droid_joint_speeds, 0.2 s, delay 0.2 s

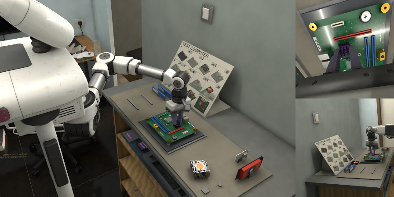R joints -57 101 88 115 80 87 32, 685 -8 68, 0 0 -100, -100 -1 0, 23. Torso joints 595. Base. Camera 84 -765 827, 42 72 -55, 86 -50 0

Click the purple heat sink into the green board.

[-0.01, -0.02, 0.03, 0.03, 0.03, -0.03, -0.01, 1.00, 0.000, 0.000, 0.000, 0.00]
